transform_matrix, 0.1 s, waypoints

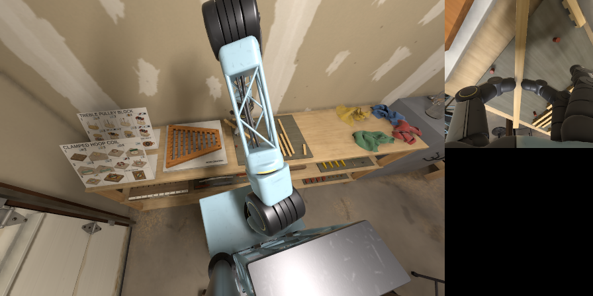R 604 -131 116, 6 -10 -99, 51 -85 12, 9, tips 0 -18 158, 30 106 170, 0 14 160, -30 106 170. Base. Head -16 57. Camera 7 184 931, 52 -15 -84, -27 -96 0
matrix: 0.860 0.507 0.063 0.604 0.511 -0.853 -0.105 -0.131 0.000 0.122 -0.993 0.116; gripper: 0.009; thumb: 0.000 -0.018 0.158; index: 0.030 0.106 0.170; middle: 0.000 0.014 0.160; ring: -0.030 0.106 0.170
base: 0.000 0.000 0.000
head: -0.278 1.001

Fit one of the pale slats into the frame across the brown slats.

matrix: 0.805 0.588 0.071 0.606 0.593 -0.800 -0.095 -0.093 0.001 0.118 -0.993 0.118; gripper: 0.000; thumb: 0.000 -0.015 0.156; middle: 0.000 0.010 0.158
base: 0.000 0.000 -0.001
head: -0.270 1.001
